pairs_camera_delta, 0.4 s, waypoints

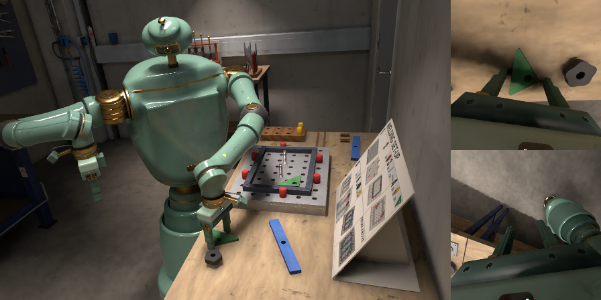R -374 124 1019, 11 90 41, -40 -34 85, 50. L -18 256 1027, 11 90 42, -53 41 -74, 76. Base. Camera 674, -10 -90 -42

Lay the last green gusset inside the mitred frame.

R: position x=+1 y=+0 z=+0 rotation rx=+0.3 ry=+0.0 rz=+0.2 | L: position x=+0 y=+0 z=+0 rotation rx=-0.1 ry=+0.0 rz=+0.0 grip=-30 | base forward=+0 left=+0 turn_left=+0.0
